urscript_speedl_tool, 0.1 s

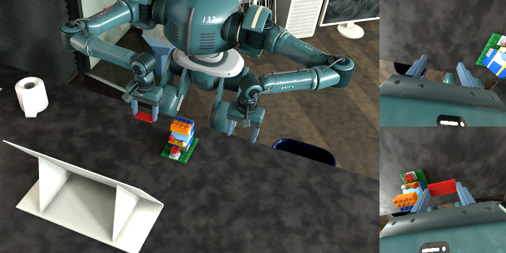R -107 1030 1097, -1 100 0, -93 -1 37, 63. L 221 1047 1030, 0 100 -1, -93 0 36, 74. Base. Camera 1169, 3 70 71, 100 -4 0

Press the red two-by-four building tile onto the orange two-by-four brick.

speedl(in_tool([-0.045, -0.219, -0.084, 0.00, 0.00, 0.00]), a=5) # right
rq_move(132) # right
speedl(in_tool([0.000, 0.000, 0.000, 0.00, 0.00, 0.00]), a=5) # left
rq_move(82) # left
set_base([0.000, 0.000, 0.00])
